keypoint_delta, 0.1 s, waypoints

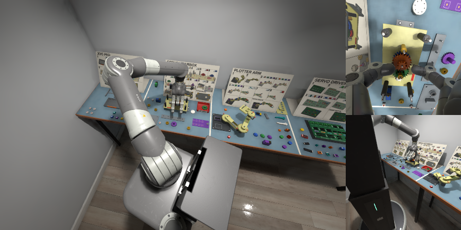R 42 783 665, -1 100 -5, -11 -5 -99, 32, tips 0 -29 158, 30 124 158, 0 26 161, -30 124 158. Base. Head -64 56. Camera 874, 0 83 56, 100 0 0

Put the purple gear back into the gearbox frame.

R500494495499500494501501504t500504499i500500500m500496499r500500500 B500500500 E501500
